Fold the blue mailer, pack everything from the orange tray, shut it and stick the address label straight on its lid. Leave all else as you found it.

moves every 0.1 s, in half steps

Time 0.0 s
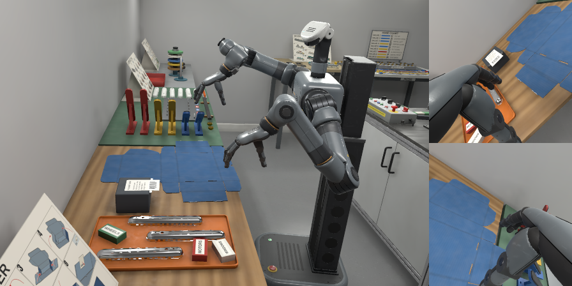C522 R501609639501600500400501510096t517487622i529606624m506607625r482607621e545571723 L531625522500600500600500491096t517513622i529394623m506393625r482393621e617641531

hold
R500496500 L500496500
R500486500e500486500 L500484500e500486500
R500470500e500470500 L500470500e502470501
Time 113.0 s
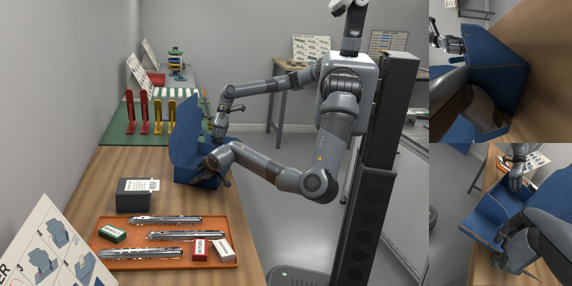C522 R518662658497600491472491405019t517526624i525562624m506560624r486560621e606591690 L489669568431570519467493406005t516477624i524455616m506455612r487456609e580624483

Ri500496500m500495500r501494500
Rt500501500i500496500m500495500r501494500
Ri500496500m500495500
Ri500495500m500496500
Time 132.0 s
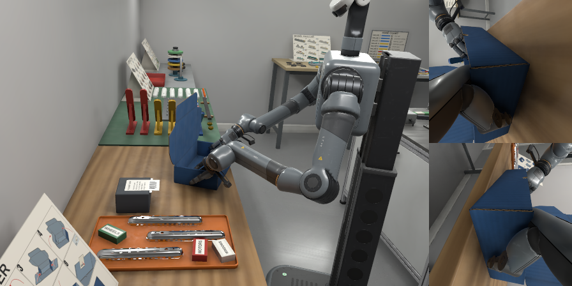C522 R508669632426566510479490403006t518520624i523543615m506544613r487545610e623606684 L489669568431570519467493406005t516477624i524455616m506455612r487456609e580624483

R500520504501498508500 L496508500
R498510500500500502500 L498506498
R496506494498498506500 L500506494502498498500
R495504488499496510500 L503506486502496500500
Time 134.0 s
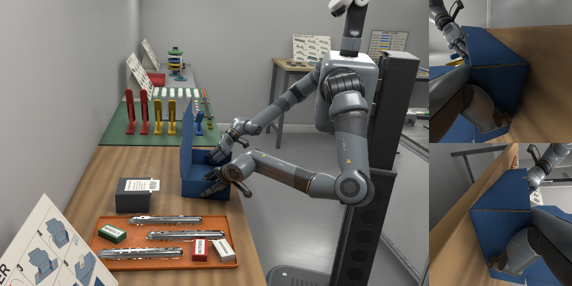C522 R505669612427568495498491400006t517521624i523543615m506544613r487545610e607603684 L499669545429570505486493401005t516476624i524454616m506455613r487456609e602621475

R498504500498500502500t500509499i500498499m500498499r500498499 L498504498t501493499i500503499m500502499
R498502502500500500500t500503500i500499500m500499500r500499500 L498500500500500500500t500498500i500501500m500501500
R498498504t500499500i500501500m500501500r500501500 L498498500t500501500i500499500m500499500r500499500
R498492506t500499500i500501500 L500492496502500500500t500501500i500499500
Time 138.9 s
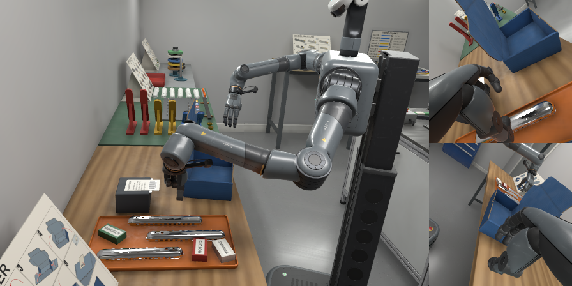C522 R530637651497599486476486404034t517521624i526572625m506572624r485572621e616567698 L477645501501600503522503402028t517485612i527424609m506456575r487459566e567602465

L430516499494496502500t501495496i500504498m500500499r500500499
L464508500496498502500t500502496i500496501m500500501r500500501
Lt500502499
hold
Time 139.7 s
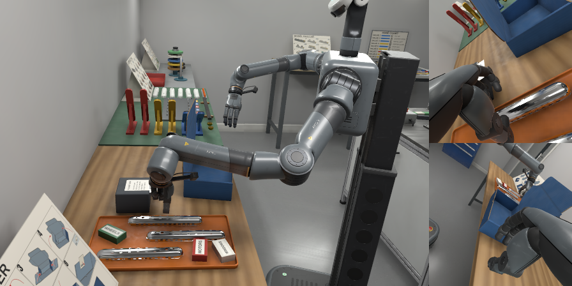C522 R530637651497599486476486404034t517521624i526572625m506572624r485572621e616567698 L467658498501600500523500403028t517484608i527423609m506456575r487460567e558603472

L495584492
L498564498
L500544500
L501522492
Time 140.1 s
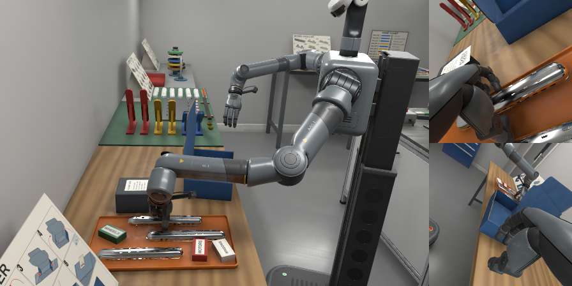C522 R530637651497599486476486404034t517521624i526572625m506572624r485572621e616567698 L467670498500600500523500403028t517484608i527424608m506456575r487460567e555606477

L503506484
L503506480
L500504478
L500500478
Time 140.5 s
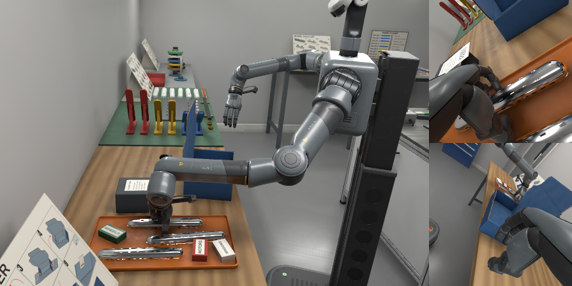C522 R530637651497599486476486404034t517521624i526572625m506572624r485572621e616567698 L467671494500600500523500403028t517484608i527423609m506456575r487460567e555606477

R500500500 L503498484
L502500502
L499504518
L497514518
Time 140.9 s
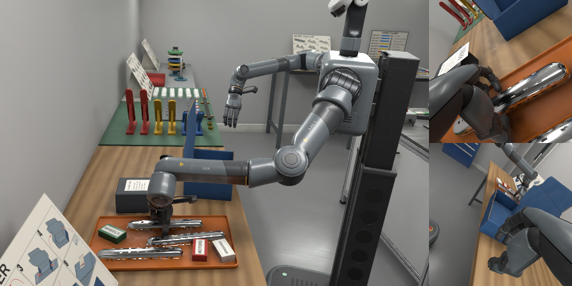C522 R530637651497599486476486404034t517521624i526572625m506572624r485572621e616567698 L467672494500600500523500403027t517484608i527424609m506456575r487460567e555606477

L499522508
L500524504i500498501
Li500497501m500500501
R496502500
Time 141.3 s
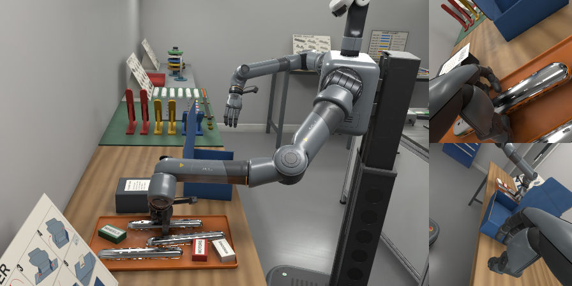C522 R531636651496599486477486404034t517521624i526572625m506572624r485572621e616567698 L467672495499600502523502403027t517484608i527425608m506456574r487460567e555606478

Li500496502
L500522502t500497500i500500502
Lt500495500i500503502
Lt500495500i500504501
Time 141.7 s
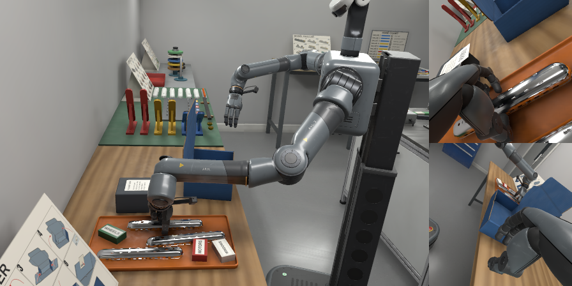C522 R531636651496599486477486404034t517521624i526572625m506572624r485572621e616567698 L467672495499600502523502403024t517482608i526427608m506456574r487460567e555606478

Lt500497500i500504501
R494502498 Lt500501500i500504501
Li500504501
Li500504501
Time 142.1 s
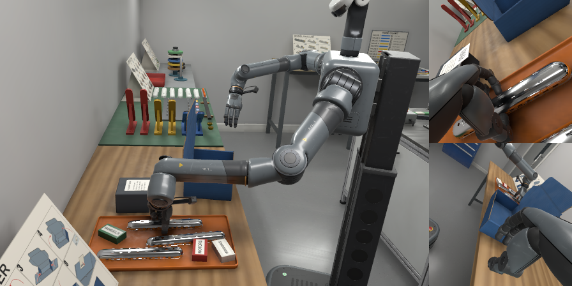C522 R531637651496599486476486404034t517521624i526572625m506572624r485572621e617567698 L467672495499600502523502403021t517482608i526432608m506456573r487460567e554606478

L502520498t500498499i500499500
R496500498 Lt500494498i500501499m500500501r500500498
Lt501491498i500505498m500500497r500500497
Lt501491498i500506498r500500497
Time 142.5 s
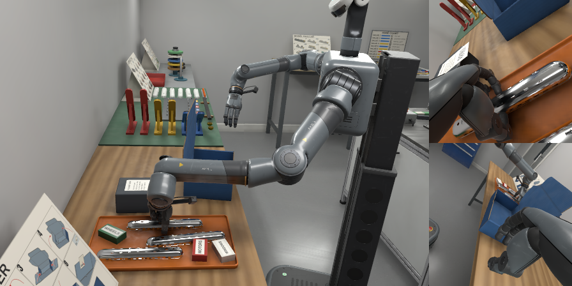C522 R531636651497599486476486404034t517521624i526572625m506572624r485572621e617567698 L467672495499600501523501403018t517479608i526433608m506456571r487460564e555606478

L502510500m500500497r500500497
L502500500m500500497r500500497
L502488500m500500497r500500497
L502474502
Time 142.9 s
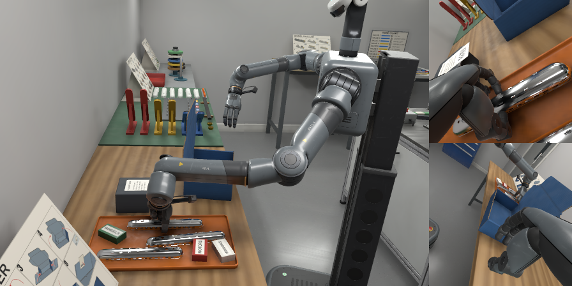C522 R530637651497599486476486404034t517521624i526572625m506572624r485572621e616567698 L467671495500600500524500403017t517478608i526432608m506456567r487460561e555606477

L500452500t501491497i499511496m500500497r500500497
L504434500500498500500
L515422507500496500500
L527422514500494498500m500499498r500499498
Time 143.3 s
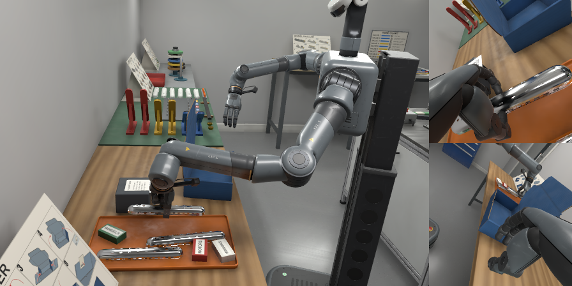C522 R530637651497599486476486404034t517521624i526572625m506572624r485572621e616567698 L469657496500600500525500403017t516478608i526432609m506456564r487460558e559604472

L535442518498482496500e545490461
L535466520496468496500
L538480521496464494500r500498499
L542484525496464494500
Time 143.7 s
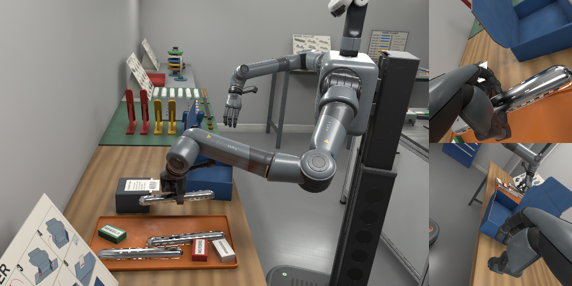C522 R530637651497599486476486404034t517521624i526572625m506572624r485572621e616567698 L477649501504600497546495411018t516478608i526432609m506455563r486458556e570603465

L546484527496462494500
L550486527496462494500
L552488529496462494500
L550488531496462496500
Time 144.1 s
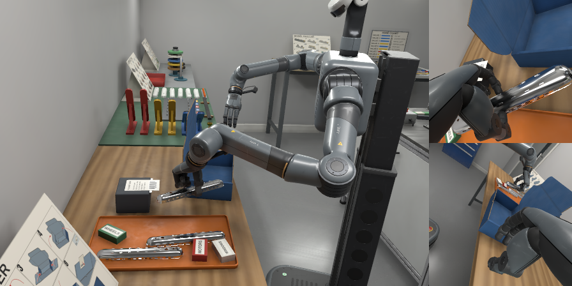C522 R530637651497599486476486404034t517521624i526572625m506572624r485572621e616567698 L488647507508600495569491428018t516478608i526432609m506455563r486457556e581604461

L550486531496462496500
L548488529494464494500
L544490531493464492500
L540492535496462494500
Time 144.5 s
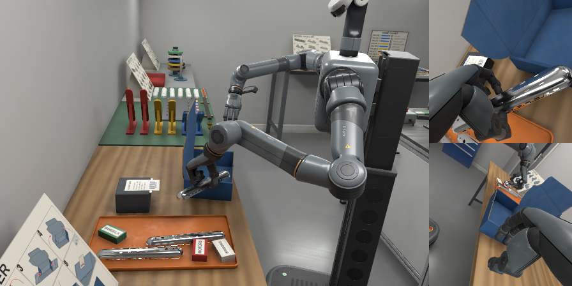C522 R530637651497599486476486404034t517521624i526572625m506572624r485572621e616567698 L498645514513599494586485450018t516478608i526432609m506455563r486457556e589606460

L535492544496464496500
L532492554498466498500
L525494576500470506500
L519498597501474514500
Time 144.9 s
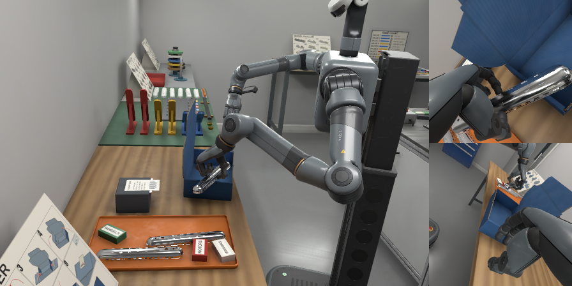C522 R530637651497599486477486404034t517521624i526572625m506572624r485572621e616567698 L504644528512599496595488473017t516478608i526432609m506455563r486457556e590611465

L509500608501478516500
L501502608503478516500
L497504608503478516500
L495504609503480516500
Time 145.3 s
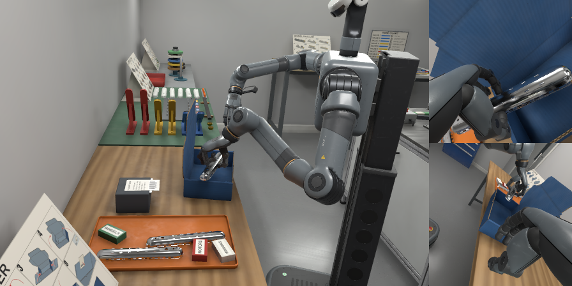C522 R530637651497599486476486404034t517521624i526572625m506572624r485572621e616567698 L504645551500600498599500489017t516478608i526432609m506455563r486457556e582621478

L495502609503480516500t503492497
L497502606503480514500
L499502600503480514500
L500504584503484512500
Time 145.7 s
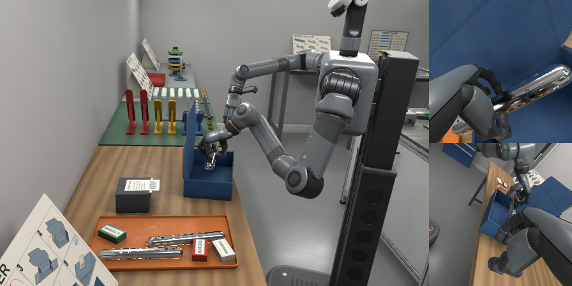C522 R530637651497599486476486404034t517521624i526572625m506572624r485572621e616567698 L503645571491600499600509503018t517478608i526432609m506455563r486457556e574628497

L499502550501492508500
hold
L500498500502500500500
L502498498502500500500
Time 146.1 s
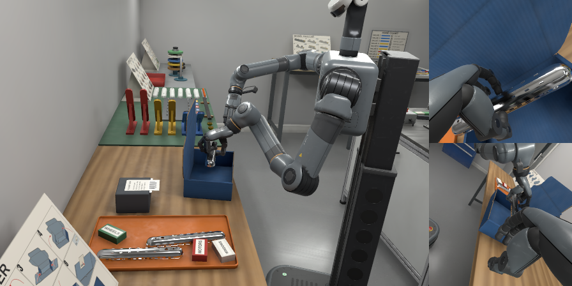C522 R530637651497599486476486404034t517521624i526572625m506572624r485572621e616567698 L503646578487599499599513507018t517478608i526432609m506455563r486457556e572629503

L500504498
L492532499500500506500
L484560499499500514500
L482574499499500516500e509498481
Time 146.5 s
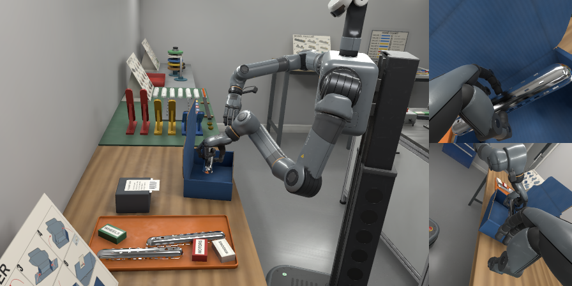C522 R530637651497599486476486404034t517521624i526572625m506572624r485572621e616567698 L500654577481598498598519506018t517478608i526432609m506455563r486457556e574629501

L484574499499500516500e507498485
L490570499501500512500e507500491
L494566498
L498552500
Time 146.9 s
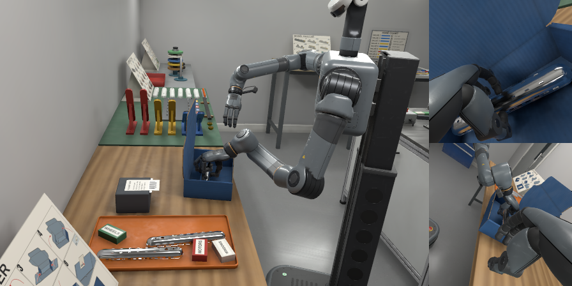C522 R530637651497599486476486404034t517521624i526572625m506572624r485572621e616567698 L498669577475597498597525506018t517478608i526432609m506455563r486457556e575629499

L500534500
L500516500
hold
hold
hold
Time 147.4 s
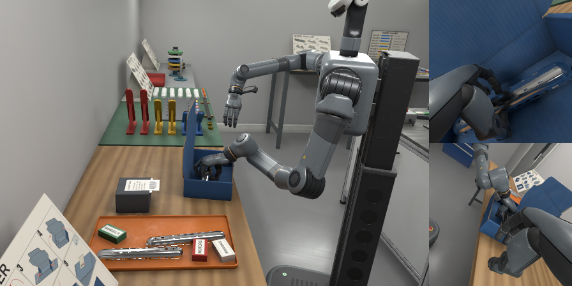C522 R530637651497599486476486404034t517521624i526572625m506572624r485572621e616567698 L498672577475597499597525506018t517478608i526432609m506455563r486457556e576630500

Lt501496499i499506498
Lt501500500i500501500
Lt500501500i500499500
Lt500502500i500498500
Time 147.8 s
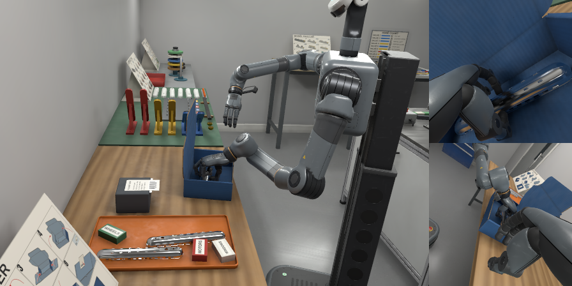C522 R530637651497599486476486404034t517521624i526572625m506572624r485572621e616567698 L498672577475597499597525506018t517478608i526431610m506455563r486457556e576630500

Lt500503500i500497500
Lt500504500i500497500
Lt500508501i501494500m500501504r500502504
Lt500508501m500502507r500503506
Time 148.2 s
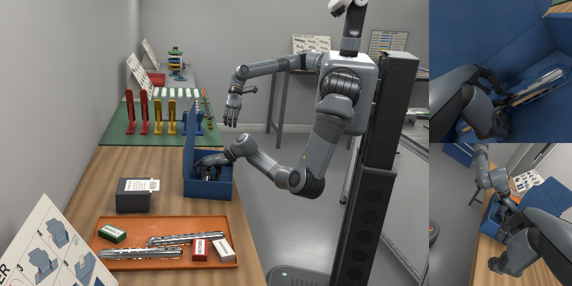C522 R530637651497599486476486404034t517521624i526572625m506572624r485572621e616567698 L498672577475597499597525506022t517480607i526428609m506455563r486457556e576630500

Lt500507500m500501509r500502507
Lt500506500r500501506
L504492500500500498500m500499504r500500504
L508472497500500494500m500499503r500500503
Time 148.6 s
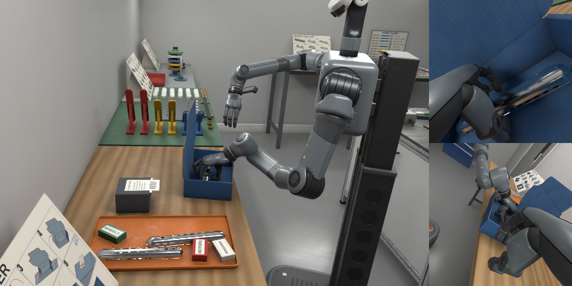C522 R530637651497599486476486404034t517521624i526572625m506572624r485572621e616567698 L498672577475597499597525506028t517485608i527424609m506457573r487460565e576630500

L510442497499500488500t500500499m500500502
L514418495501500482500t500497499e486496503
L515408483501504480500t500496499
L513416459499510478500
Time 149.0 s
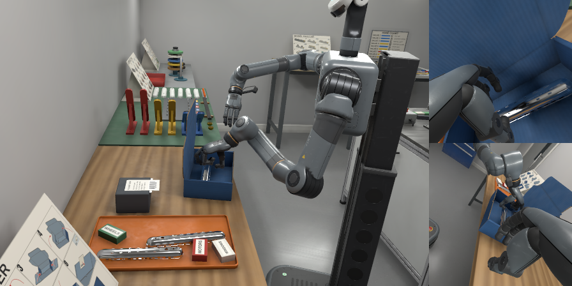C522 R530637651497599486476486404034t517521624i526572625m506572624r485572621e616567698 L501656576487599500599513506028t517485608i527424609m506456575r487460567e574629499

L511436433497516478500t500499500
L508462411497524484500
L503480400497530488500
L503488396497530488500e531456404
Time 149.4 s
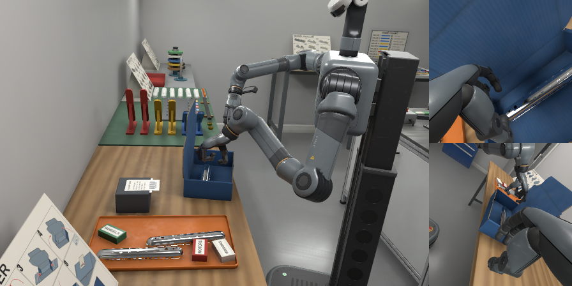C522 R530637651497599486476486404034t517521624i526572625m506572624r485572621e616567698 L503647561499600499600501492027t517484608i527424609m506456575r487460567e578624485

L503492396497528488500e534448407
L503494396497528490500
L503494398497528490500
L503492398495528488500
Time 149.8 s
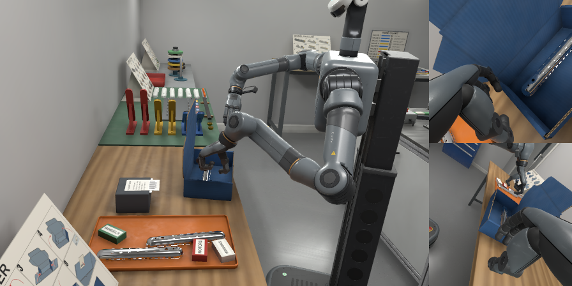C522 R530637651497599486476486404034t517521624i526572625m506572624r485572621e616567698 L504645536507600496594492468027t517484608i527424609m506456575r487460567e587613466

L499494396495530488500
L497496396497530488500
L491498404499530492500
L486500415502532498500
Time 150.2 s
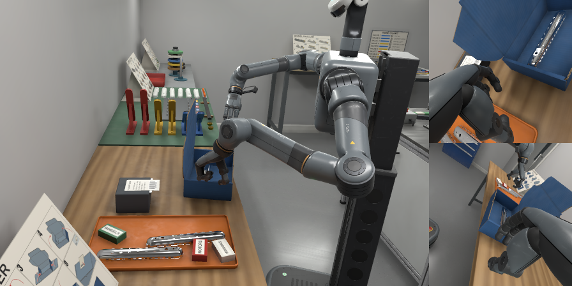C522 R530637651497599486476486404034t517521624i526572625m506572624r485572621e616567698 L504644514513599492584484448027t517484608i527424609m506456575r487460567e593601456

L479504423504534502500
L475506430506534506500
L471508432508534505500
L469510432506534506500
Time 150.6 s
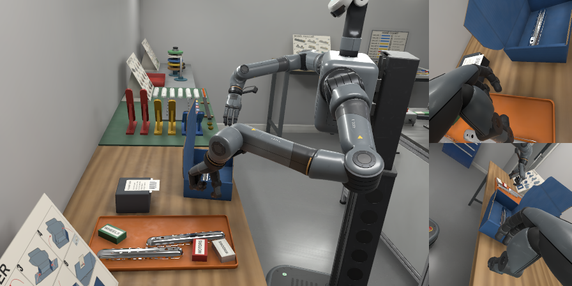C522 R530637651497599486476486404034t517521624i526572625m506572624r485572621e616567698 L498645498508599494568490428027t517484608i527424609m506456575r487460567e594596454

L467510432506536506500
L467510434508536505500
L465508434509534507500
L468510436507534508500
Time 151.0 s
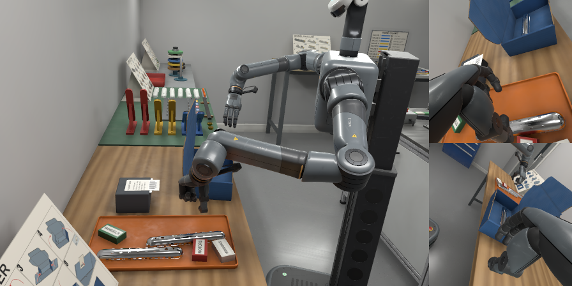C522 R530637651497599486476486404034t517521624i526572625m506572624r485572621e616567698 L491646483503600498548497412027t517484608i527424609m506456575r487460567e587596454

L475508452504528506500
L488502477
hold
L502498500
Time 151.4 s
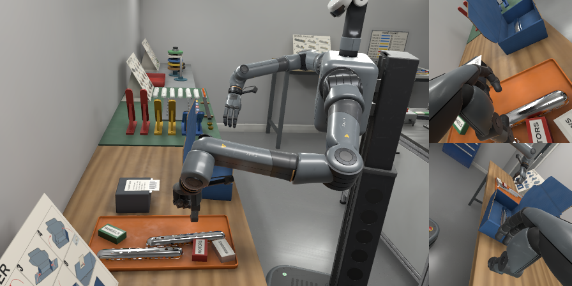C522 R530637651497599486476486404034t517521624i526572625m506572624r485572621e616567698 L488647477500600500537500407027t517484608i527424609m506456575r487460567e582596455

L502500500500500500500
hold
hold
hold
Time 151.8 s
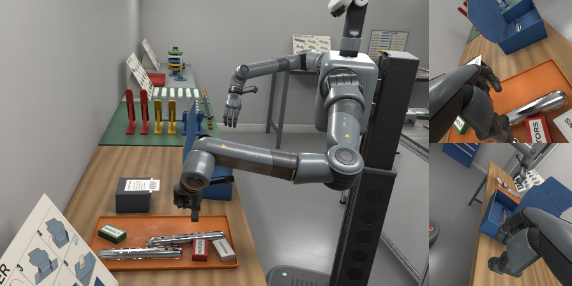C522 R530637651497599486476486404034t517521624i526572625m506572624r485572621e616567698 L488647477500600500536500407027t517484608i527424609m506456575r487460567e582596455

hold
L500498502
hold
hold
hold
